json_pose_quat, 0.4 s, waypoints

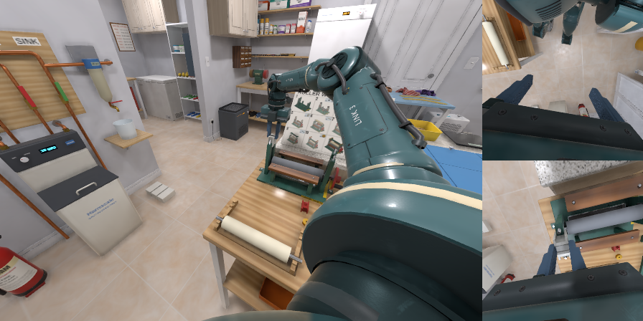R 513 -563 205, 0 -1 -100, -93 -37 0, 24. L 260 124 418, 0 0 -100, 0 100 0, 110. Base. Head -39 34. Camera 98 -55 510, 64 -51 -57, -62 -78 0
{"right": {"position": [0.513, -0.563, 0.205], "rotation": [0.003, 0.828, -0.560, 0.003], "gripper": 0.024}, "left": {"position": [0.260, 0.124, 0.418], "rotation": [0.000, 0.000, 1.000, -0.001], "gripper": 0.110}, "base": [0.000, 0.000, 0.000], "head": [-0.674, 0.601]}

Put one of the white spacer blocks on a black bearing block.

{"right": {"position": [0.513, -0.563, 0.158], "rotation": [0.003, 0.828, -0.560, 0.002], "gripper": 0.016}}
